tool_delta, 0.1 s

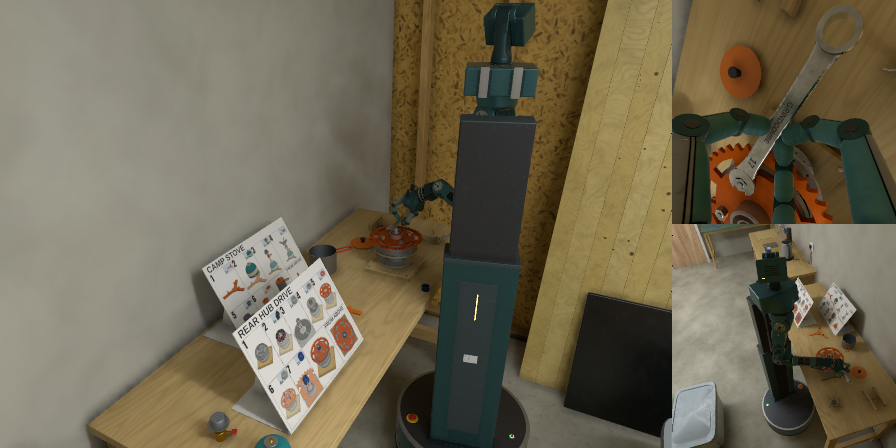R 256 859 1861, -36 90 26, 78 44 -44, 9, tips 0 -23 138, 6 3 135, -7 4 136. Base. Camera 996, -1 42 91, 100 2 0

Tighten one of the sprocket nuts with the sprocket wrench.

R501500499500500500491t500507495i495498497m505498497 B500500500
